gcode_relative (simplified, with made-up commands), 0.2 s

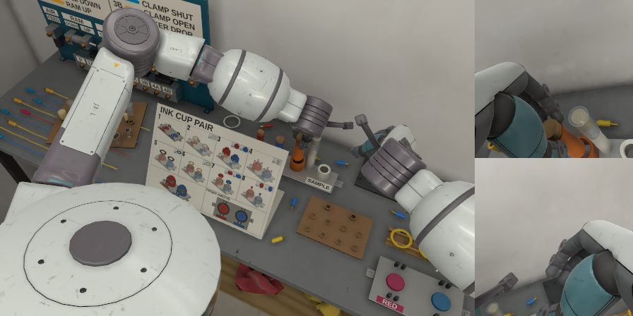R 706 -151 335, 29 50 -81, 87 -49 1, 41, tips 22 28 153, 34 89 155, 9 89 155. L 786 43 159, 1 0 -100, -81 -58 -1, 24, tips 22 -35 153, 34 -80 154, 9 -79 155. Base. Camera 40 -209 1059, 51 33 -80, 55 -84 1

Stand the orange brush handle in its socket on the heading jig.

T1 G91 G1 X0.0 Y0.0 Z0.0 A0.0 B0.0 C0.0 S41.0
T2 G91 G1 X2.5 Y-0.5 Z-9.4 A-0.3 B-0.4 C0.0 S9.4
T2 M100 (index) -0.6 1.4 -0.8
